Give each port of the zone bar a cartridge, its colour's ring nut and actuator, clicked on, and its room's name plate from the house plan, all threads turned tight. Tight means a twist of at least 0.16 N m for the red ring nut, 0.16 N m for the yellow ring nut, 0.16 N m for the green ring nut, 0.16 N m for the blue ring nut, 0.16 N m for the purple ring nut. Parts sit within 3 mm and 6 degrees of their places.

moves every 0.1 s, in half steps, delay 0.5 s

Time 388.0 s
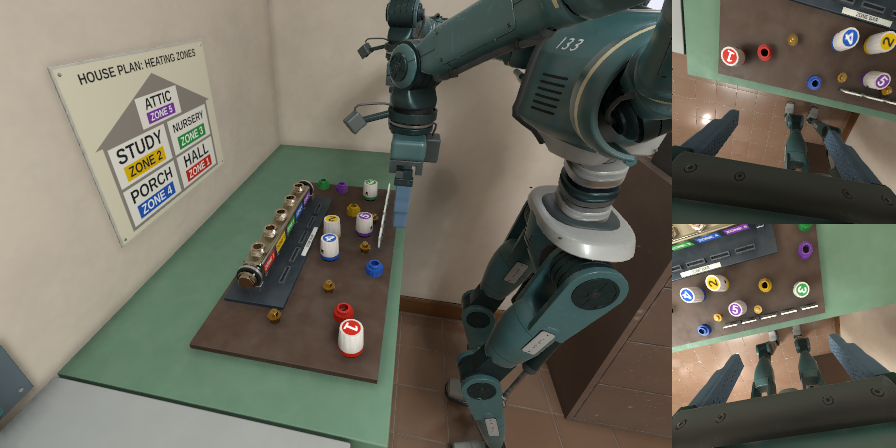C532 R541561463499600499521501598110e575523528 L532574377500600501522500598110e570488320

hold
B500501501
B501505503
B502510507
B504516511
B505521514
B506525516
B506528519
B507532522
B507535524
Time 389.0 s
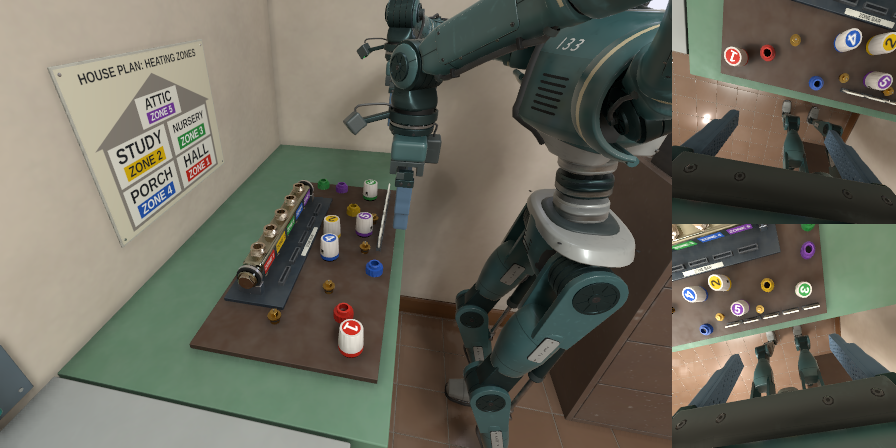C532 R539561459499600499520501598110e572523524 L532574374499600500520500598110e570487315

B508537525
B508538526
B508538526
B508539526
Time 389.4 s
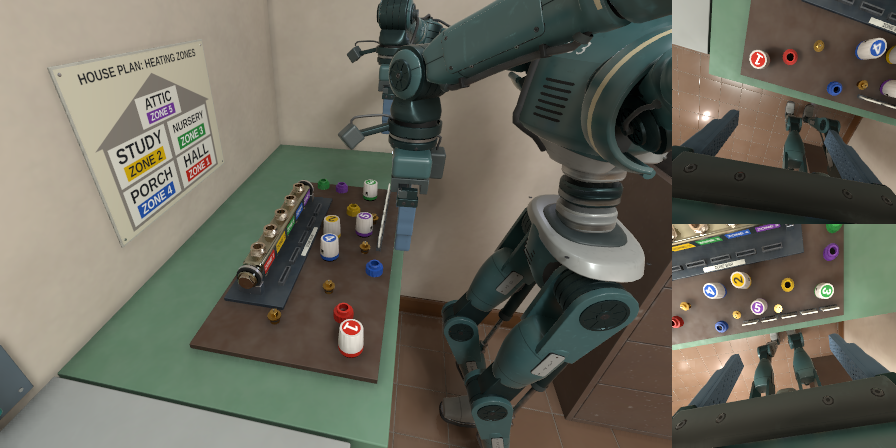C532 R533561444500600499515501599110e562523509 L529574358499600501515500599110e571488301

B508538526
B508536525
B507534523
B507531521
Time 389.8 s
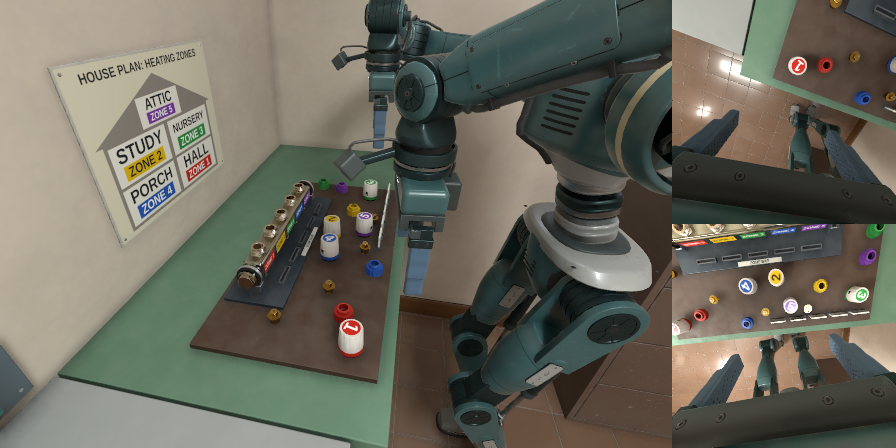C532 R525561422500600499508501600110e549523488 L528574336499600501508499600110e574488281

B506527519
B505523516
B504518512
B503513509
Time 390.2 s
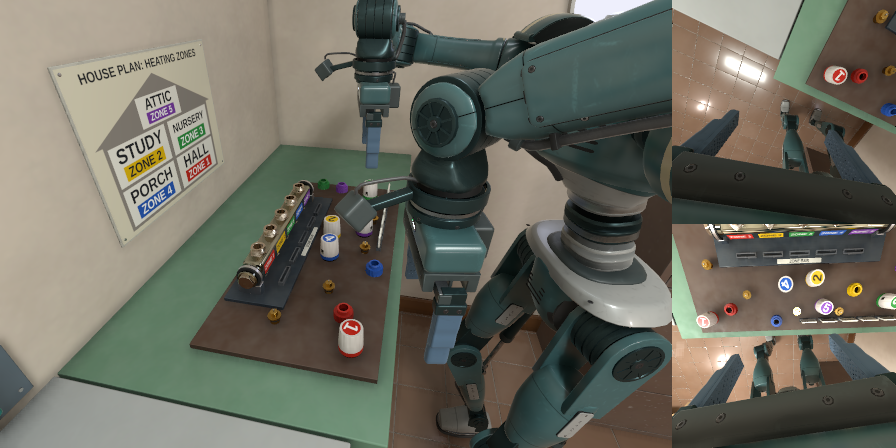C532 R519561399500600500500500600110e538523467 L528574313499600501501499600110e578488263

B502508506
hold
hold
hold
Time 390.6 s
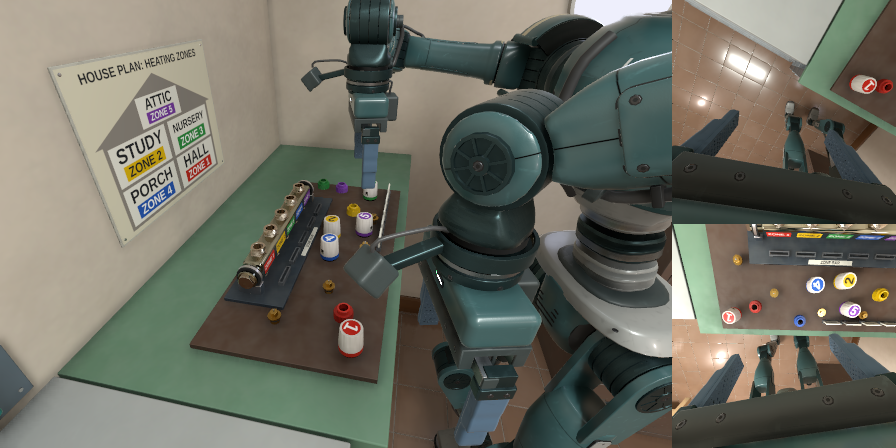C532 R516561382500600500495500600110e532523453 L530574297499600501495499600110e582488251

R493508502500504500460
R484520503500510500460e503494505
R477550507500516500460e505498512
R472576508500520500460
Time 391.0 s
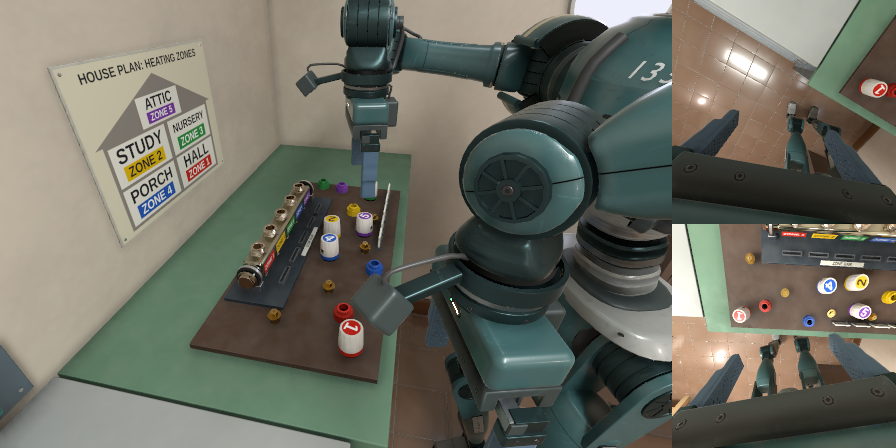C532 R515561378500600500494500600110e531523450 L530574293499600501494499600110e582488248

R470594507500520500460
R470598507500520500460
R470600509500522500460
R470600509500522500466
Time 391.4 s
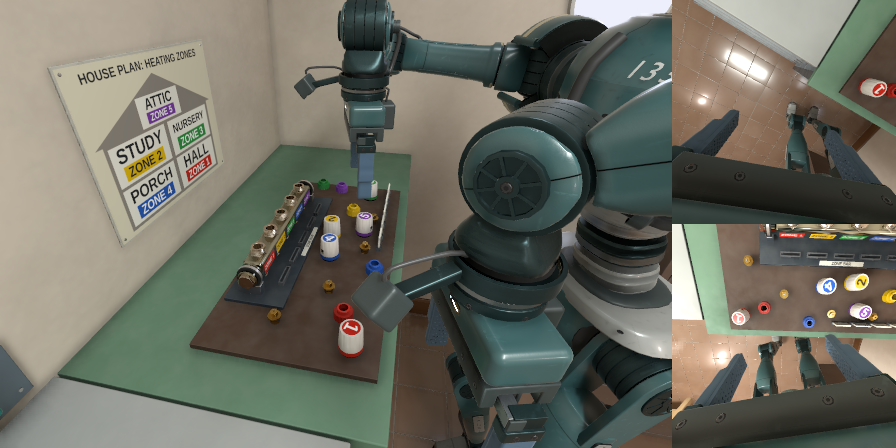C532 R513564379500600500498500600092e531523451 L530574293499600500494499600110e582487248

R470598507500516500500
R473598506500512500500
R479584506
R486568504
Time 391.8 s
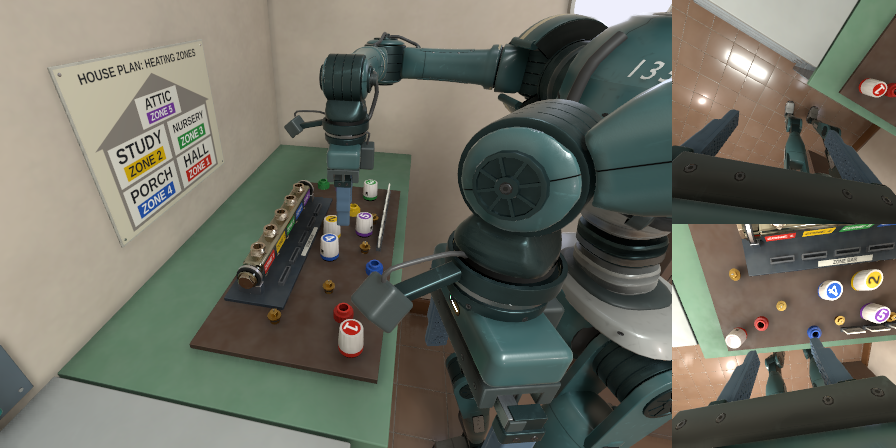C532 R507583380500600500513500599056e531532452 L530574293499600500494499600110e582487248

R493544502
R497528501
R498512499
hold
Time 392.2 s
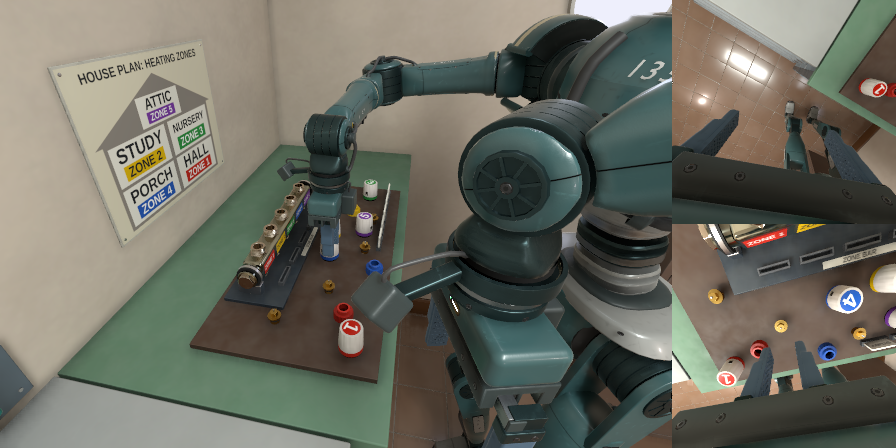C532 R501604382501600500525500597027e532542450 L530574293499600500494500600110e582487248

hold
hold
hold
hold
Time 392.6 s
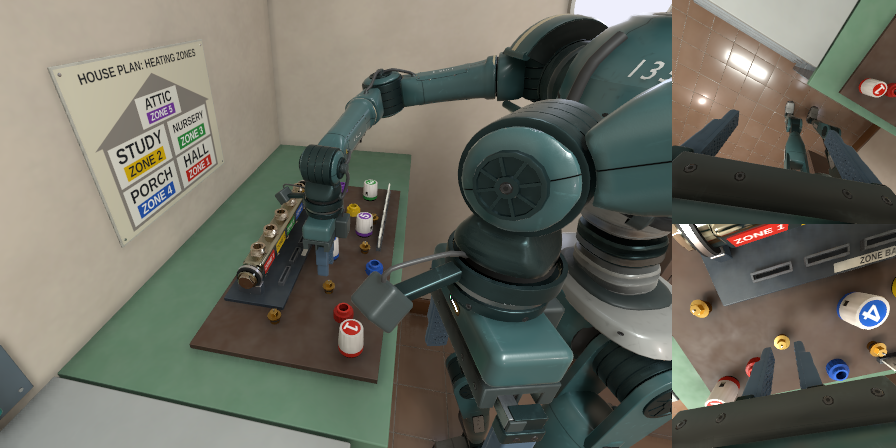C532 R500612382500600500525500597027e532545449 L530574293499600500494500600110e582487248

hold
R501498498
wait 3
R506512495
R509524492
R508534494502502501500
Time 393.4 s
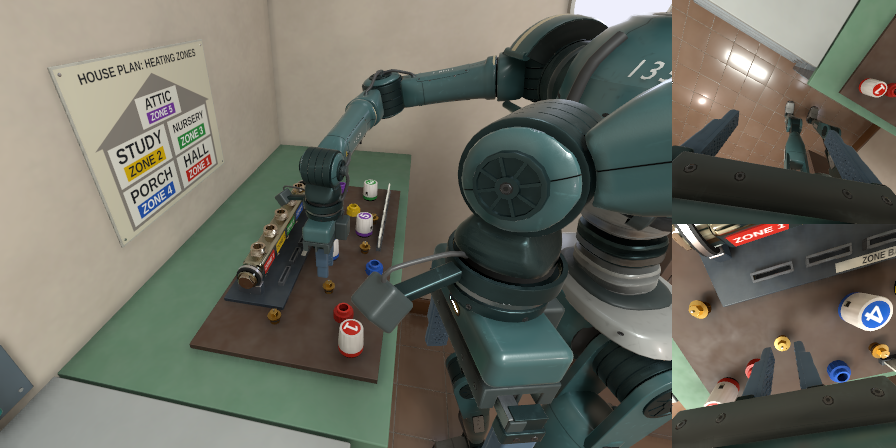C532 R499612382500600500525500597027e532545449 L530574293499600500494500600110e582487248

R505536497
R502528501
R500520500
R500510500
hold
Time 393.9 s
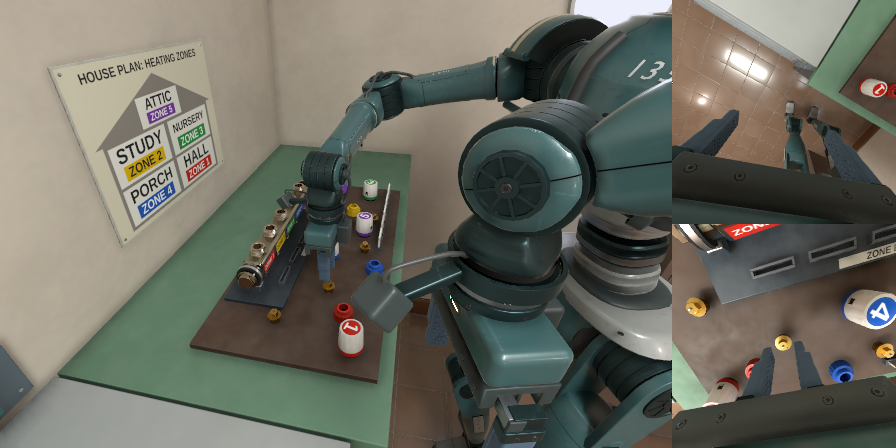C532 R500615381500600500525500597027e532547448 L530574293499600500494500600110e582487248

hold
R500500500500500500473
hold
hold
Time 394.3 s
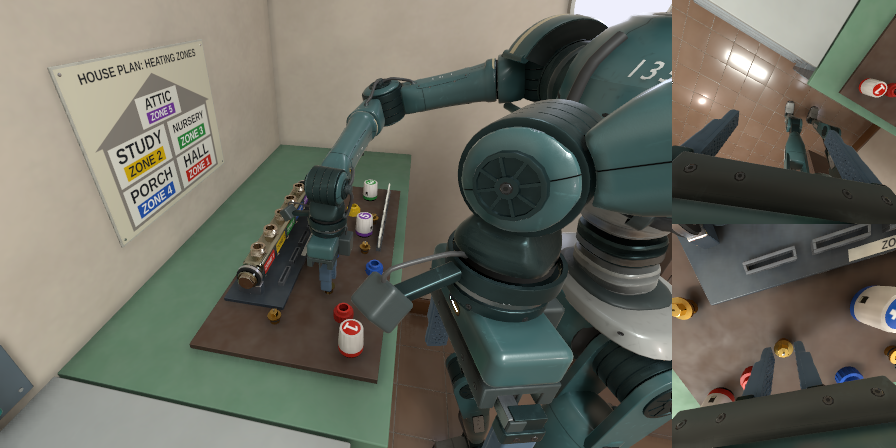C532 R501621381500600500526500597027e532549447 L530574293499600500494500600110e582487248

hold
hold
hold
R498496499
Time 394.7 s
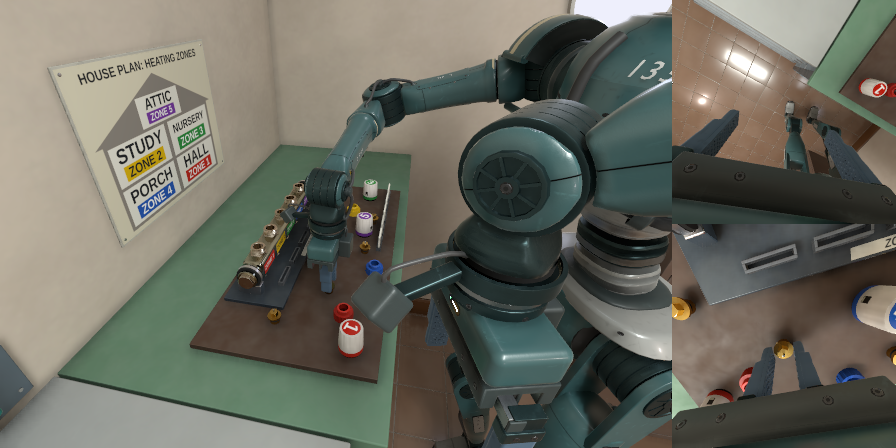C532 R501621381500600500526500597016e532549447 L530574293499600500494500600110e582487248

R491482501
R479462506
R456446513
R433436521500498500500
R419436525
R413438525500496500500
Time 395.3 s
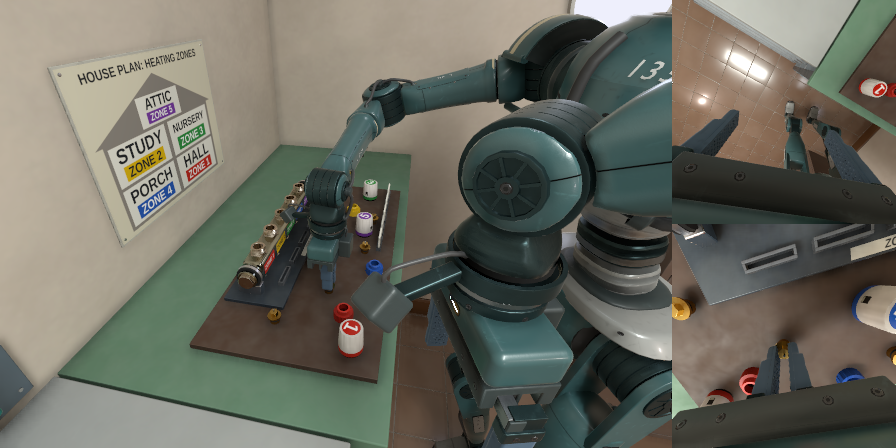C532 R501620381500600500526500597012e532548447 L530574293499600500494500600110e582487248

R411442524
R413444525499498502500
R419456525
R433470521
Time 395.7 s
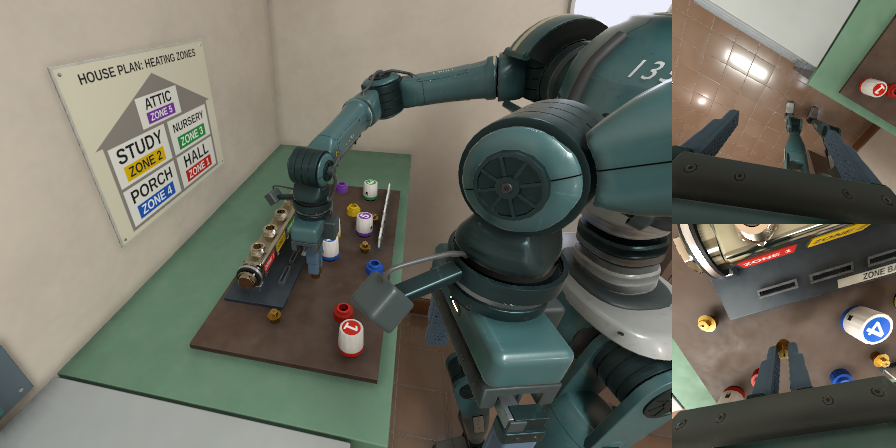C532 R490609384500600500525500597012e530542446 L530574293499600500494500600110e582487248

R458496512
R482512505
hold
hold
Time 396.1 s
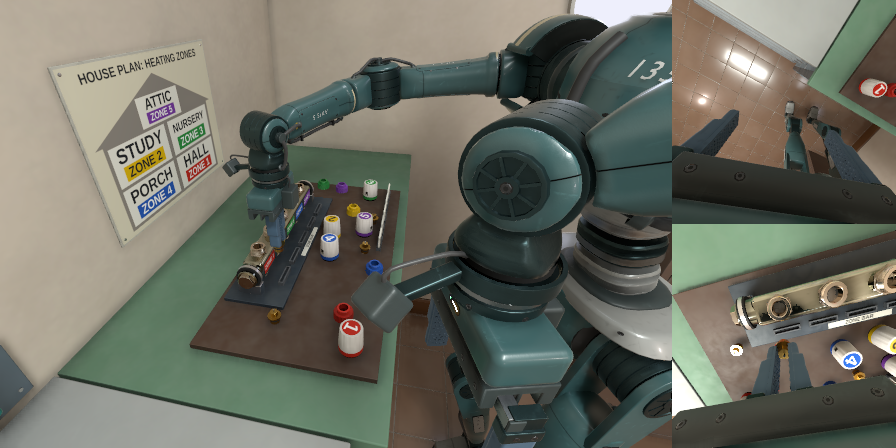C532 R472597389500600500523500597012e527536439 L530574293499600500494500600110e582487248

hold
R502510501498500499500
R503520503
R503522503
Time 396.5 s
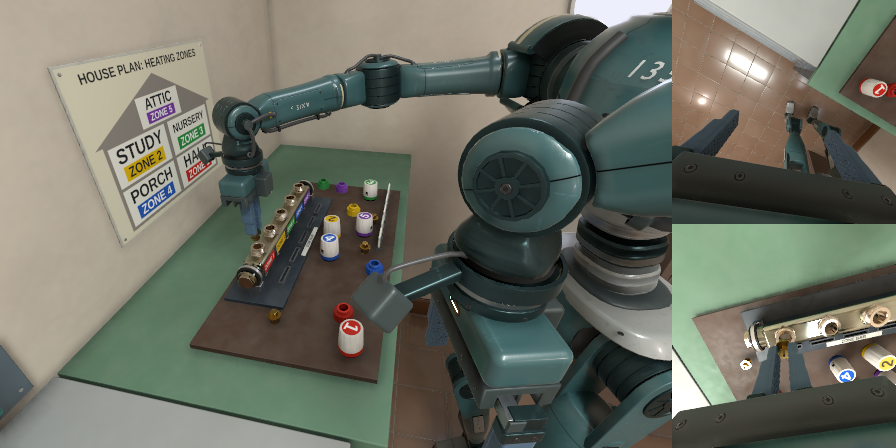C532 R464596392500600500523500597012e527536434 L530574293499600500494500600110e582487248

R502518501
R502520501
R500522500
R500530500
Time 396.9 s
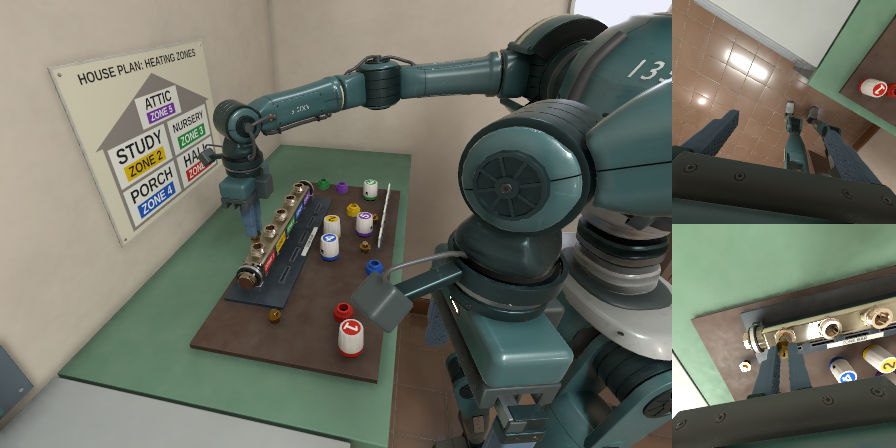C532 R465598392500600499523501597012e527537435 L530574293499600500494499600110e582487248

R500536500
R500538500
R500536500
R502532501
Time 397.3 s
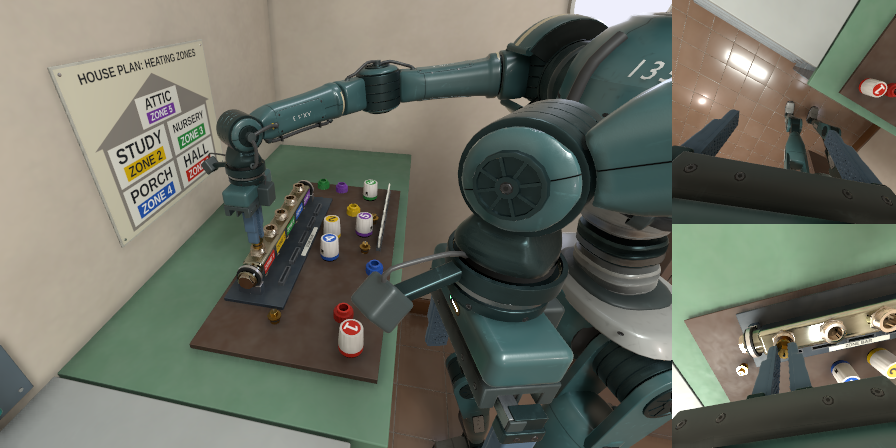C532 R465601392499600499523501597012e527539435 L530574293499600500494499600110e582487248

R502528501
R502516501
R502504501
R502500501
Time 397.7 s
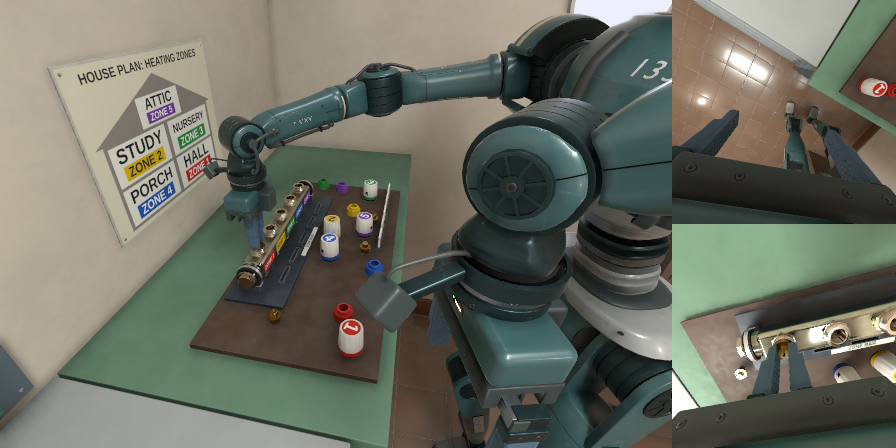C532 R465603392499600499523501597012e527540434 L531574293499600500494499600110e582487248

hold
hold
hold
R500500500501500498515
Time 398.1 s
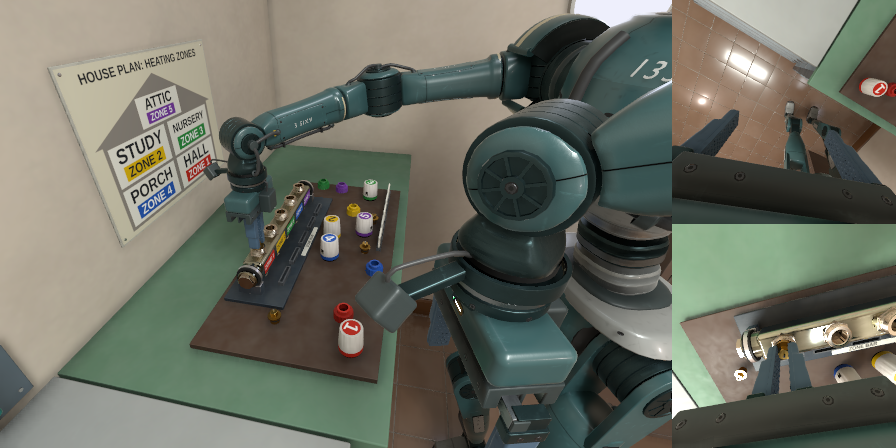C532 R465604392499600499523501597012e527540435 L531574293499600500494499600110e582487248

hold
hold
hold
R500500500
hold
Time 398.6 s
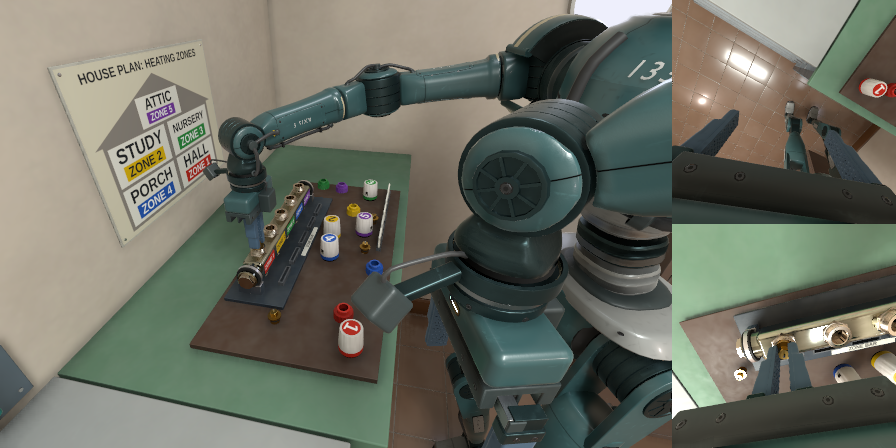C532 R465604392499600499523501597012e527540434 L530574293499600500494500600110e582487248

hold
R500482500
R501464498
R502450492499496502500
R508456482500490500500
R514482461500486500500
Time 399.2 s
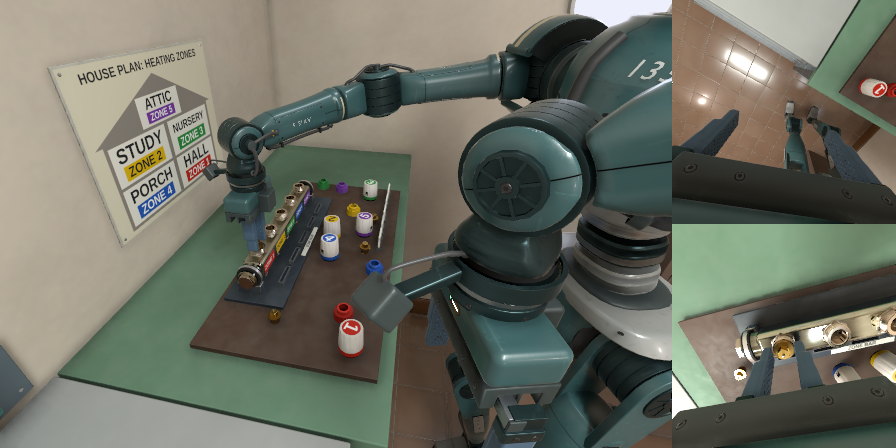C532 R465604392500600499523501597027e527540434 L530574293499600500494499600110e582487248

R524514438500482500500
R528538423500480500500
R530546419500480500500
R531550420500484500500
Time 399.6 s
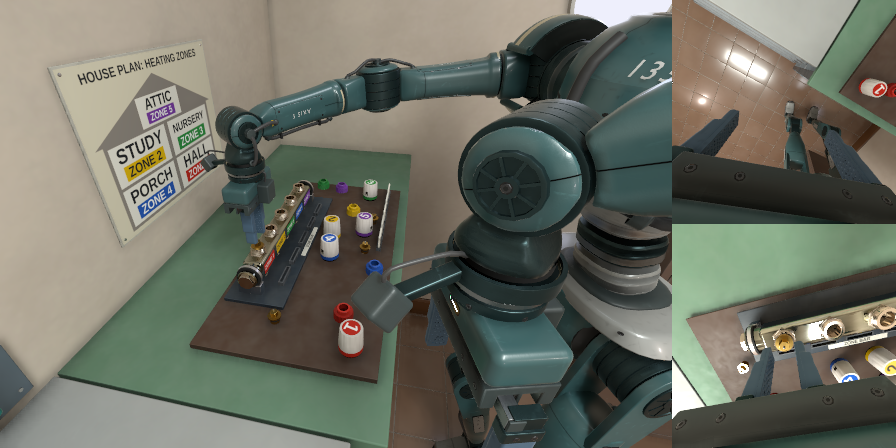C532 R465596391499600499521501598027e527536435 L530574293499600500494499600110e582487248

R530552425500488500500
R524550438
R516544457
R510534476
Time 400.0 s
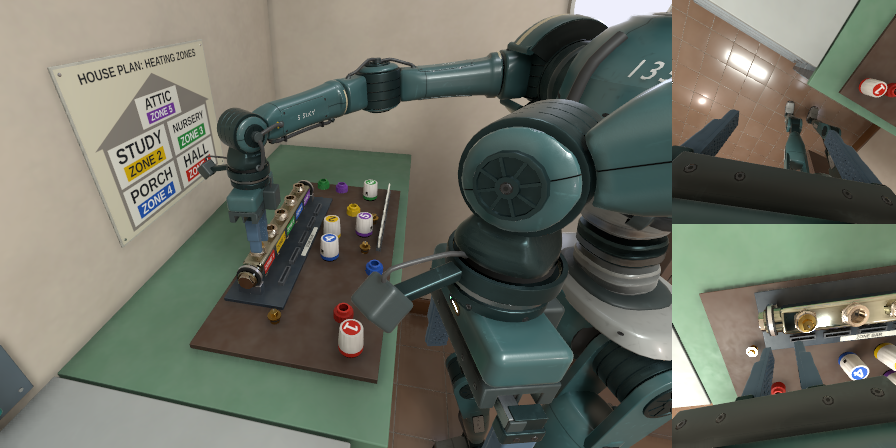C532 R470600378500600499508501600027e526539427 L530574293499600500494500600110e582487248

R502522492
R500512500
hold
hold
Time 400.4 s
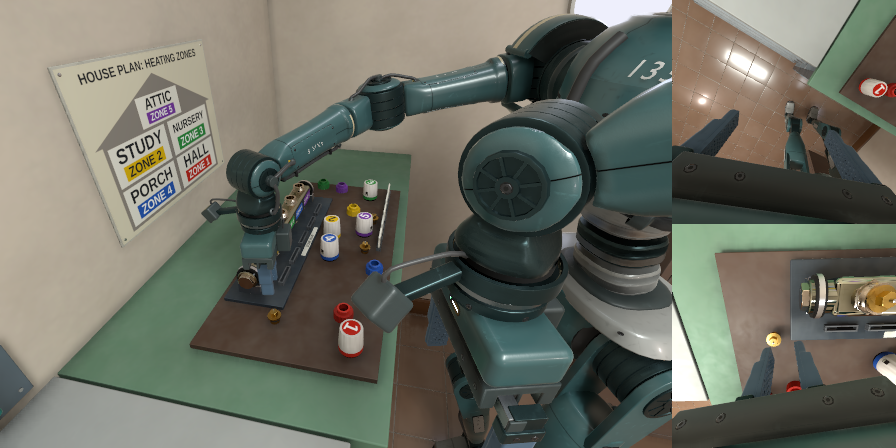C532 R476610364500600499501501600027e527544417 L530574293499600500494500600110e582487248

R500500500
R500502500
R499510497
R499520497
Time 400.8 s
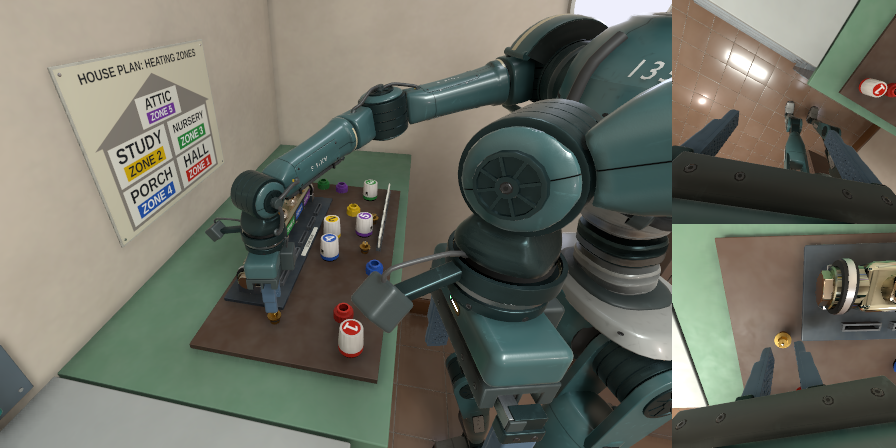C532 R476614362500600499501501600027e528546416 L530574293499600500494500600110e582487248

R499524497
R498524499
R500520500
R500514500
R500506500
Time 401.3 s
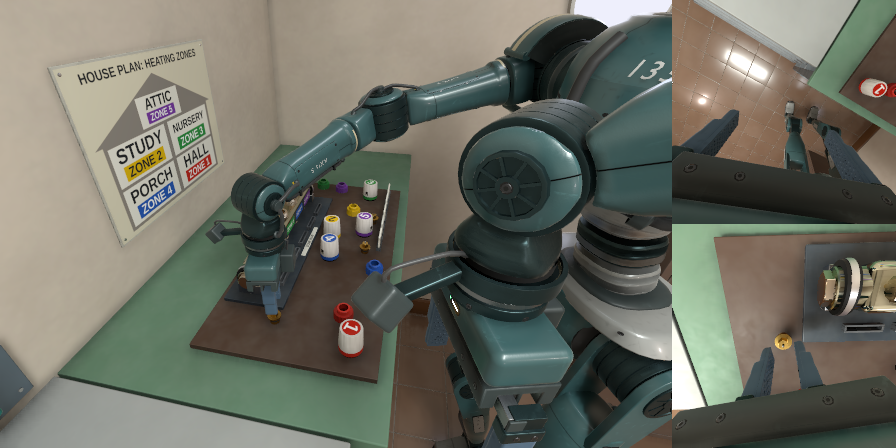C532 R476616361500600499501501600027e528547415 L530574293499600500494499600110e582487248

hold
hold
R500500500500500500473
hold
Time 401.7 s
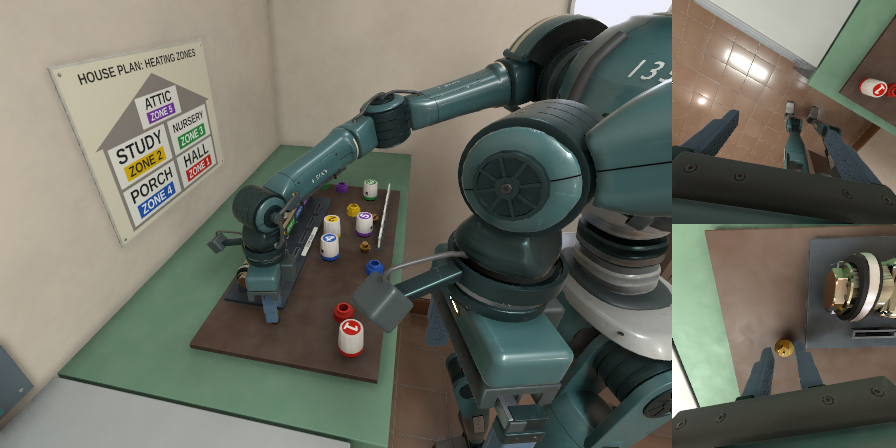C532 R476620361500600499501501600027e529549413 L530574293499600500494500600110e582487248

hold
hold
R500498500
R502484507
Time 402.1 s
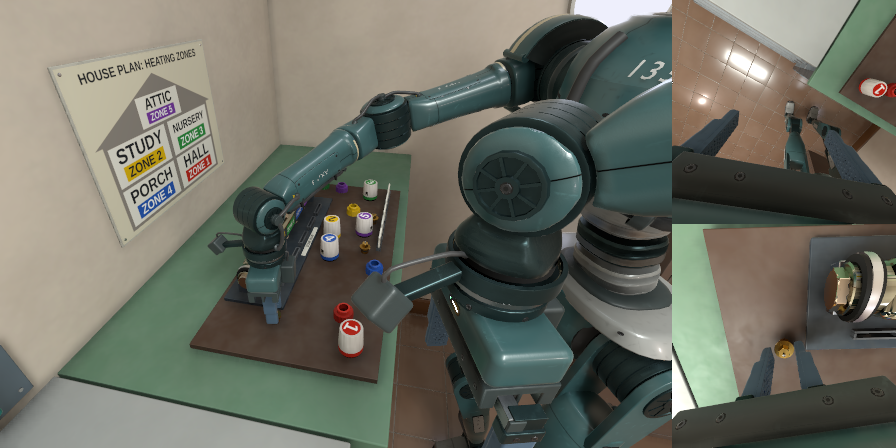C532 R476621361500600499501501600022e529549413 L530574293499600500494499600110e582487248

R504466520
R509452545500502500500
R515446566500506500500
R519446581500510500500
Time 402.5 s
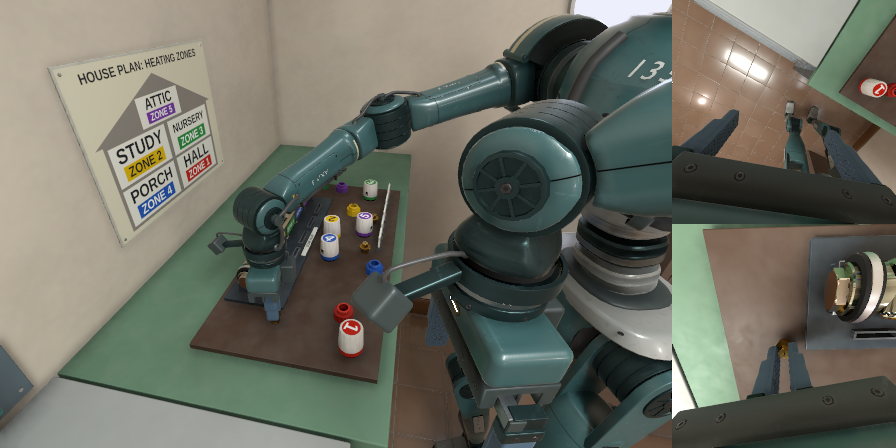C532 R476621361500600499501501600012e529549413 L530574293499600500494499600110e582487248

R519450588501512498500
R519452592501514498500
R517452591501516498500
R505454590500514500500
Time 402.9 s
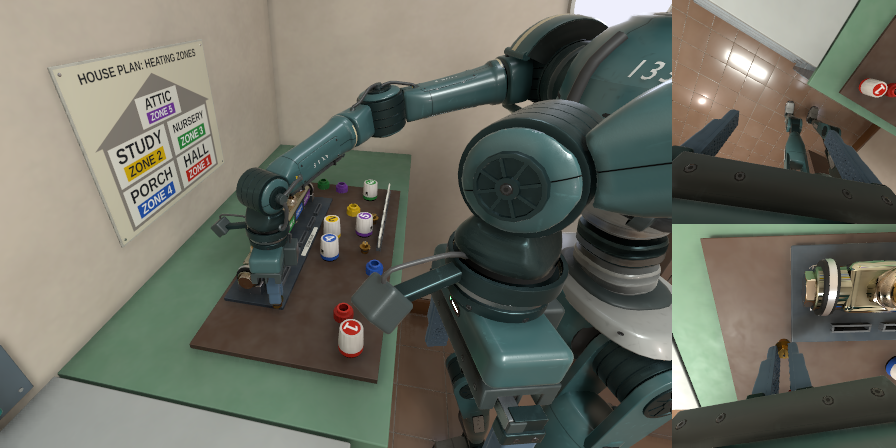C532 R478612369499600499503501600012e527544426 L530574293499600501494499600110e582487248

R489456589500514500500
R465466579501512498500
R447478563501508498500
R441494549
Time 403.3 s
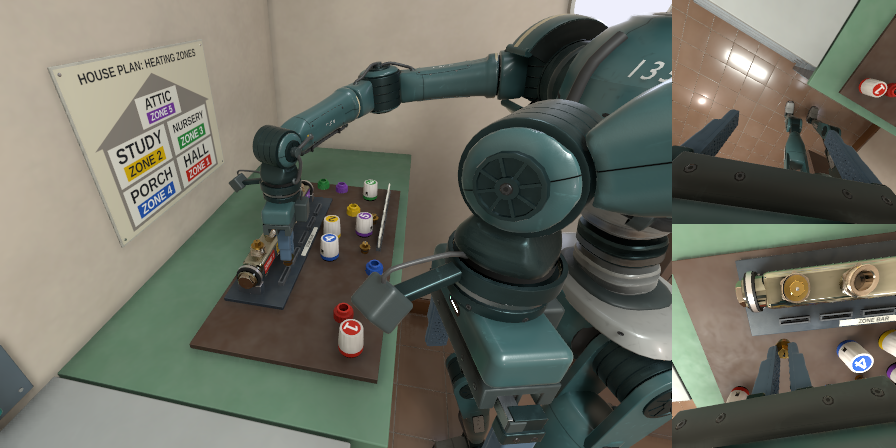C532 R482602388499600499513501599012e530539446 L530574293499600501494499600110e582487248

R449506534
R471516518
R489518507
R499514502
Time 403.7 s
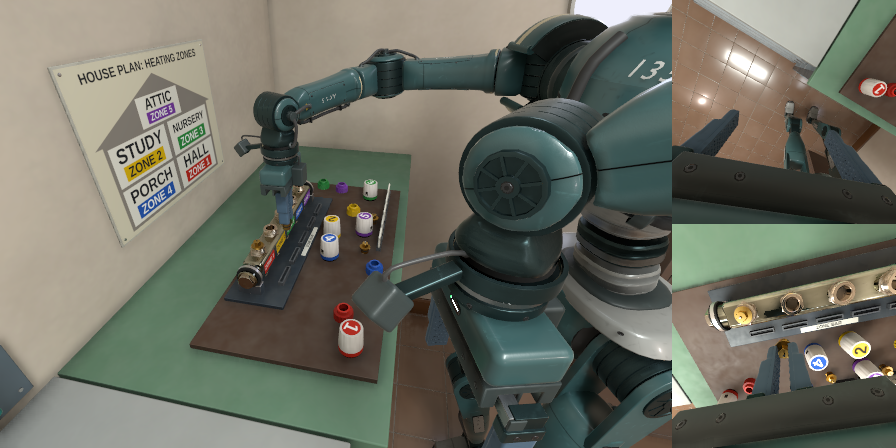C532 R476594404500600499521501598012e532535455 L530574294499600500494499600110e582487248

hold
hold
hold
R498504499
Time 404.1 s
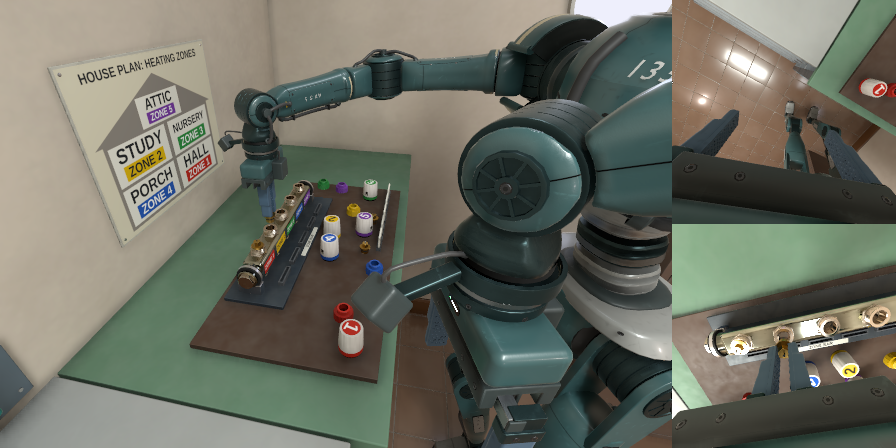C532 R469597409500600499521501598012e531536452 L530574293499600500494500600110e582487248

R496510499498500499500
R496516499
R498516499
R500518500
R500522500
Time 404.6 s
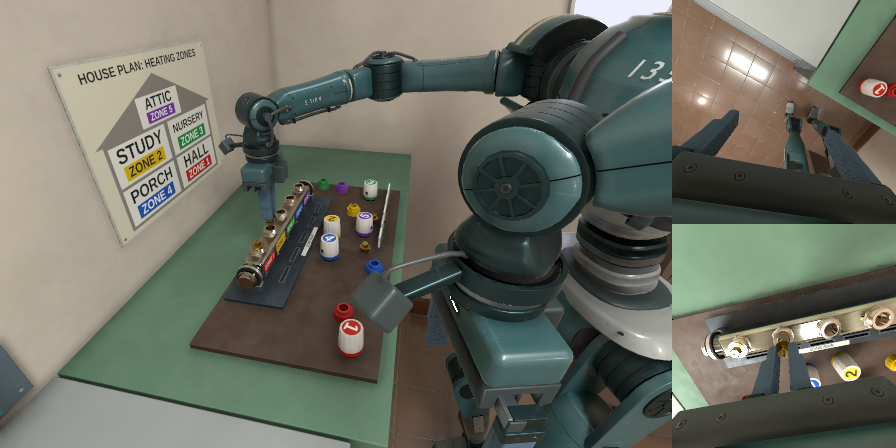C532 R469598409500600499521501598012e531537452 L530574293499600500494500600110e582487248

R500530500
R500536500
R500536500
R500534500
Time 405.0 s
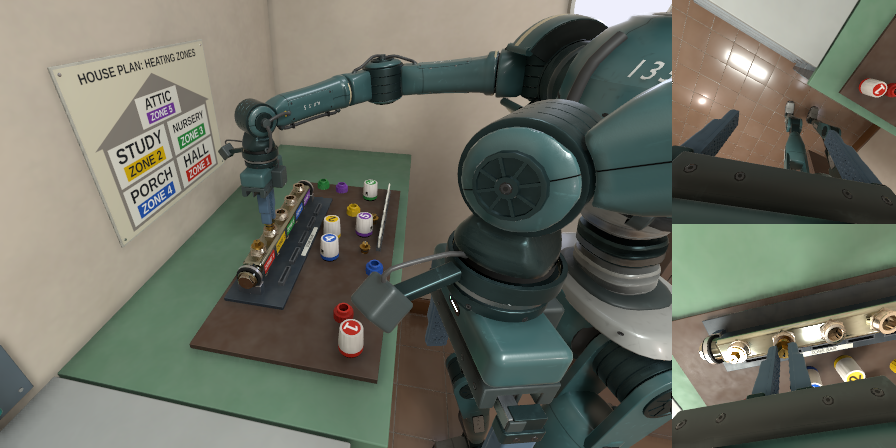C532 R468601409500600498521502598012e531538451 L530574293499600500494500600110e582487248

R500530500
R500528500
R500516500
R500504500
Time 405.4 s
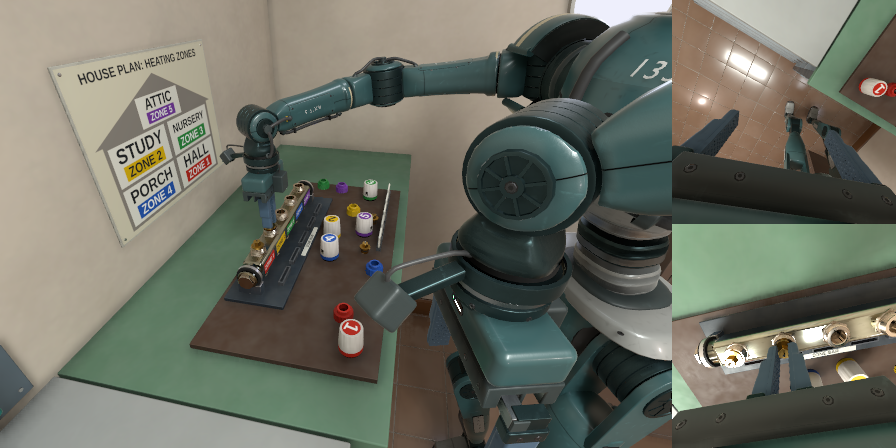C532 R468603409499600499521502598012e531540450 L531574293499600500494499600110e582487248

R500500500
hold
hold
hold
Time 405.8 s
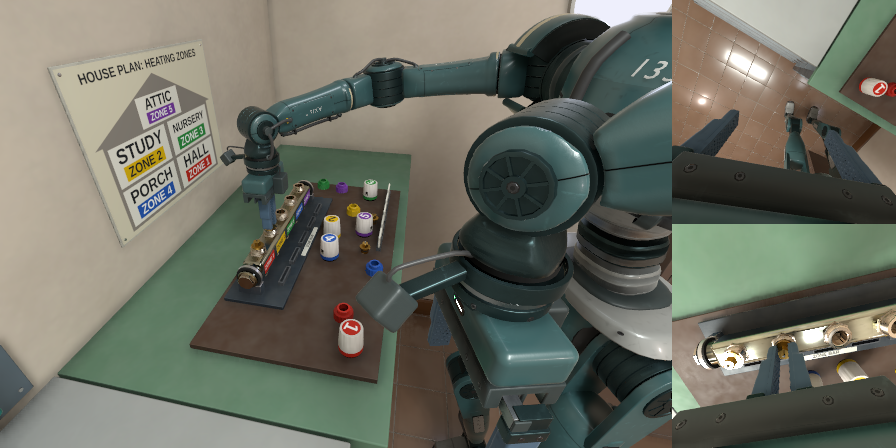C532 R468604409499600499521501598012e531540450 L531574293499600500494499600110e582487248

R500500500500500500515
hold
hold
hold
hold
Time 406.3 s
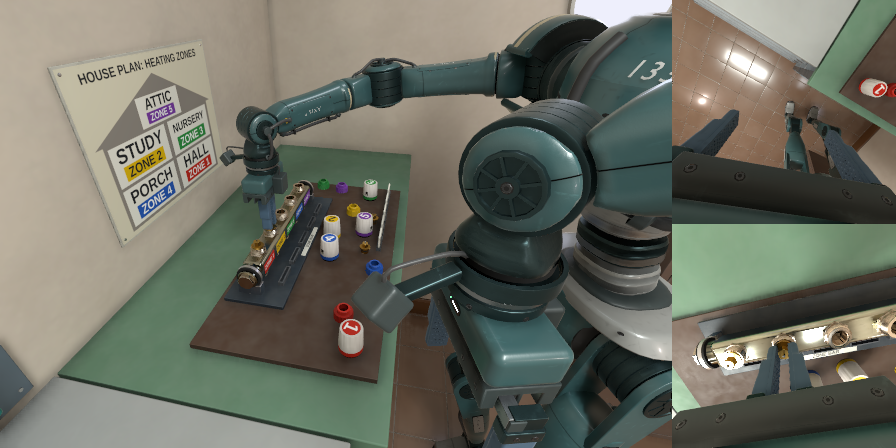C532 R468604409500600499521501598012e531540451 L530574293499600500494500600110e582487248

hold
R506484500
R518472497500498500500
R548474494500488500500
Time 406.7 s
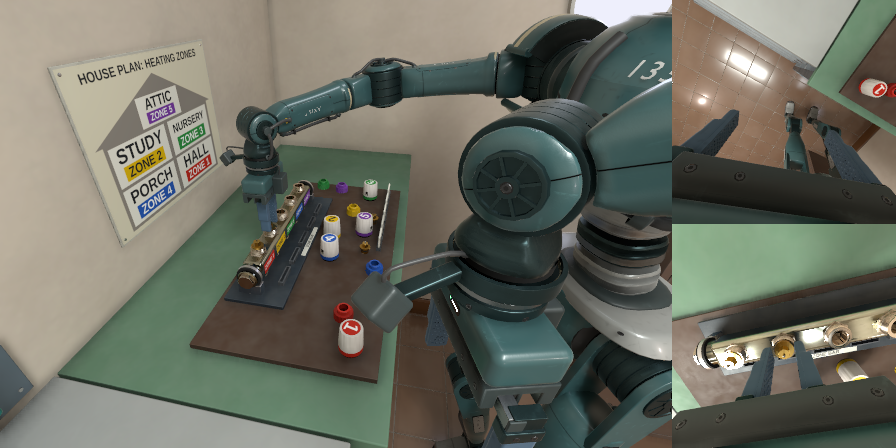C532 R468604409500600499521501598027e531539451 L530574293499600500494499600110e582487248

R580492492500474500500
R602506494500458500500
R611514499500446500500
R611520507501442498500
R609526513501442498500
R607532519501452498500e544502554
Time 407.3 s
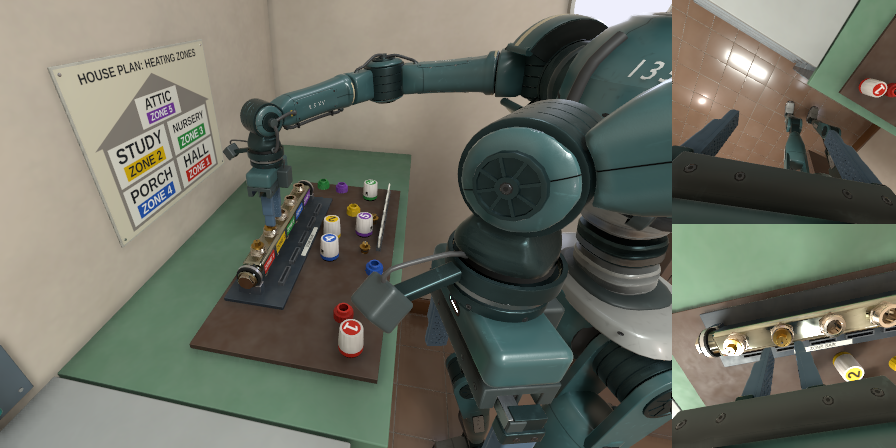C532 R475599408500600499515501599027e535537458 L530574293499600501494499600110e582487248

R606536523500464500500
R591538522500480500500
R571538516
R543534509
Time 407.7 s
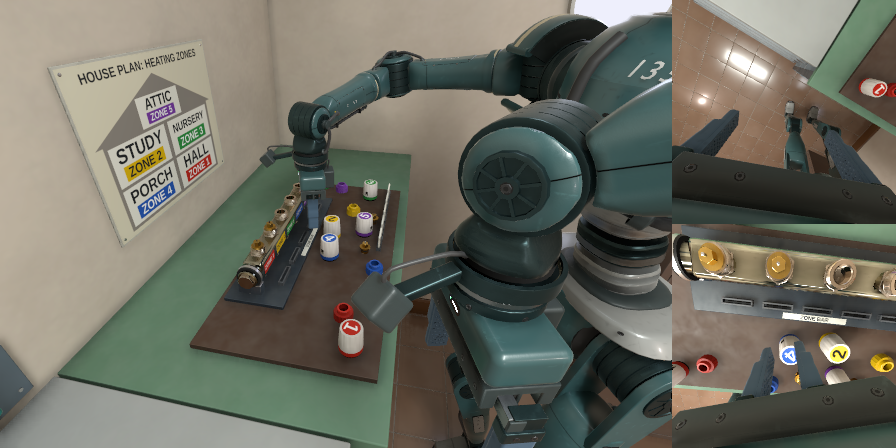C532 R498602409499600499478500598027e543538471 L530574293499600501494499600110e582487248

R516526503
R502516501
R499506502
hold
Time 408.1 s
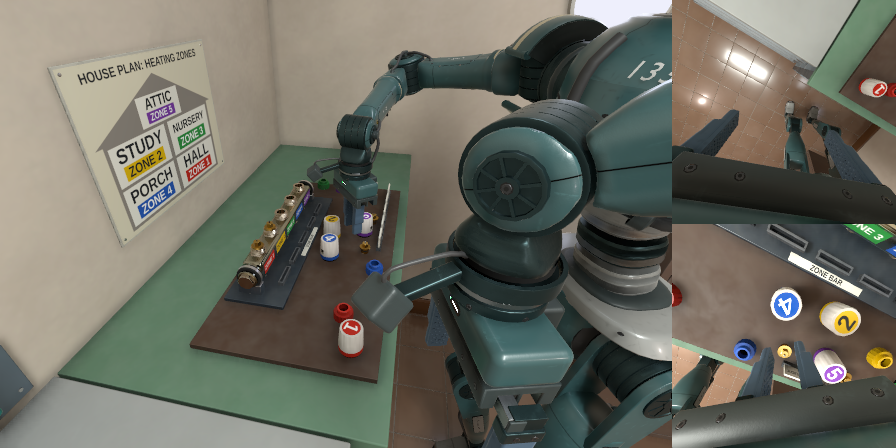C532 R518610413499600500457500590027e552540480 L530574293499600500494499600110e582488248

hold
R500510500
R500520500500498500500
R500526500500496500500
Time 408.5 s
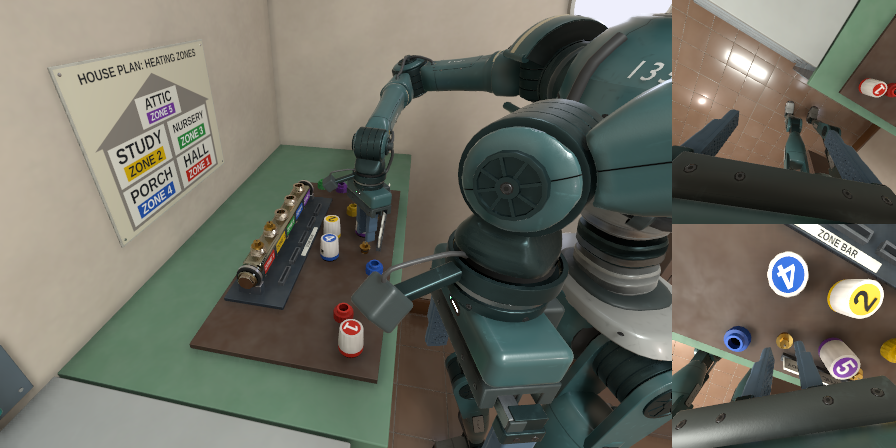C532 R522615414499600500457500590027e553542480 L530574293499600500494499600110e582488248

R500524500500496500500
R502520501500496500500
R500514500
R500508500500498500500
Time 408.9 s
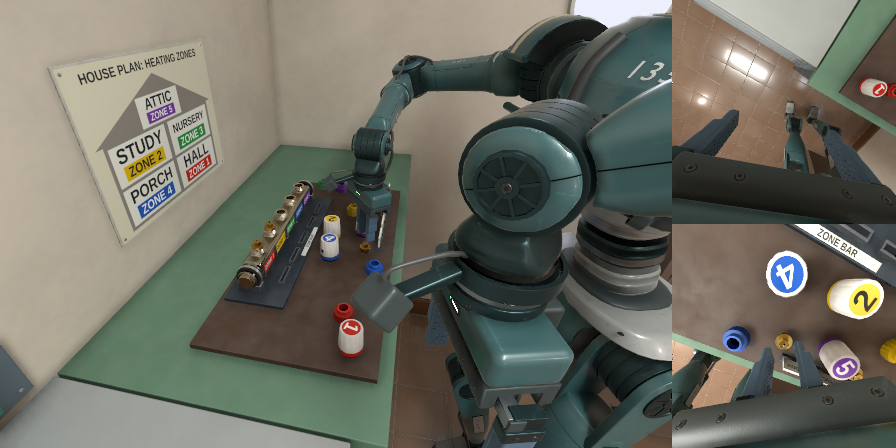C532 R522616414499600500457500590027e553542480 L530574293499600500494499600110e582488248

hold
hold
hold
R500498500500500500473
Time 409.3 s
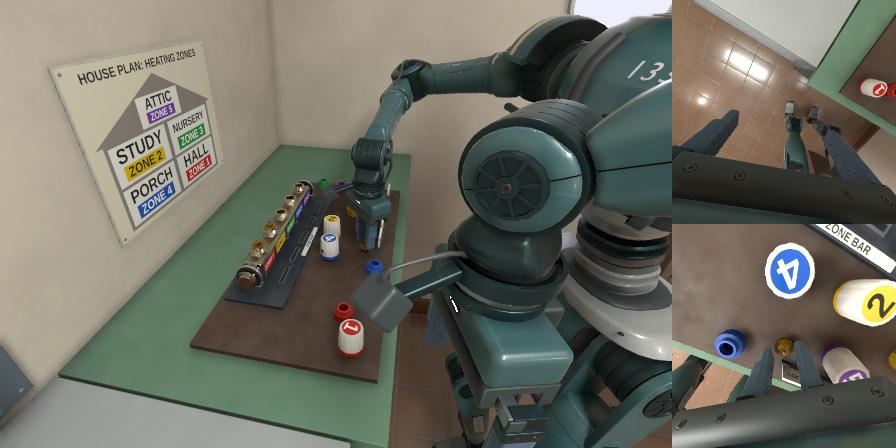C532 R522621414499600500454500589027e553544480 L530574293499600500494500600110e582488248

hold
R500500500
hold
hold
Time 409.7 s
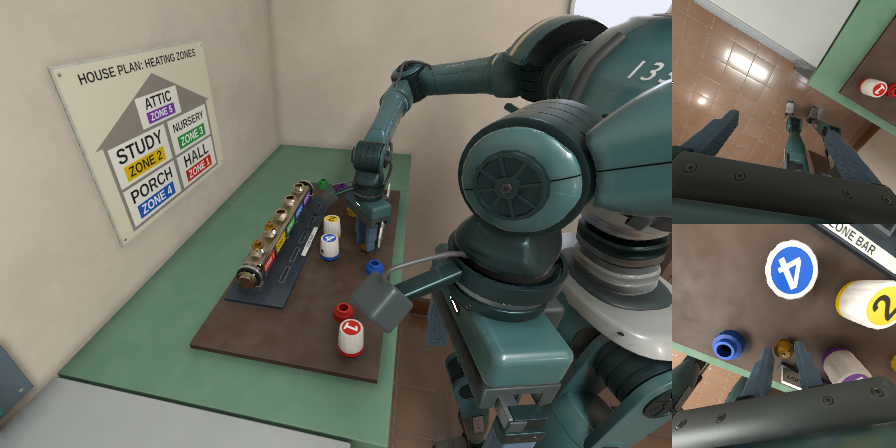C532 R522621414499600500454500589027e553544480 L530574293499600500494500600110e582488248

hold
R496490501
R487472502
R468452509500508500500
